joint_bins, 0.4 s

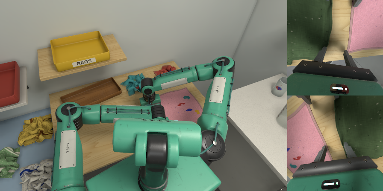R joints 107 55 -119 120 95 -80 -98, 464 -288 23, -14 -9 -99, 36 92 -13, 60. L joints 92 -15 -99 101 83 -73 96, 330 -245 22, 5 -16 -99, -36 -92 13, 60. Torso joints 622. Base. Camera -78 112 921, 57 -36 -74, -53 -85 1

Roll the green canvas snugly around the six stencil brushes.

128 132 127 129 126 128 126 139 127 125 128 125 128 128 128 139 128 128 128 128
